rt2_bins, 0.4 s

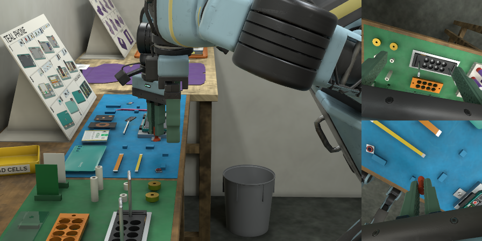R 454 -98 62, 1 -1 -100, 74 -67 1, 9. L 396 239 182, 1 0 -100, -4 100 -1, 110. Base. Camera 346 1180 477, 4 -95 -29, -100 -4 0

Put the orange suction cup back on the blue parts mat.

0 127 147 106 127 128 133 255 128 128 128 128 128 128 0 128 128 128
